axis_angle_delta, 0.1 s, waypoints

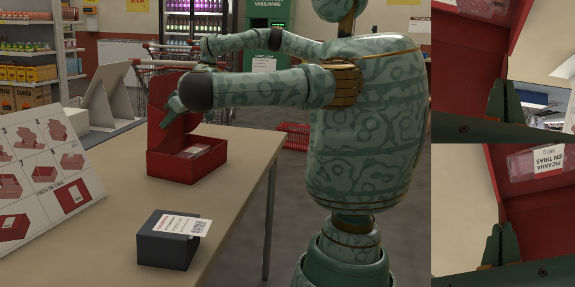R 574 -114 210, 22 -1 -97, 6 100 0, 2. L 587 121 183, 67 -6 -74, 9 100 0, 2. Base. Camera -4 1207 502, 34 -89 -29, -93 -37 2

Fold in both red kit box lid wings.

right position: -1.2 0.7 -2.6; rotation: -0.02 -0.96 -0.27 17.2; gripper: 0.0
left position: -0.4 -0.7 -2.8; rotation: -0.14 -0.96 0.26 16.9; gripper: 0.0
base: 0.0 0.0 0.0
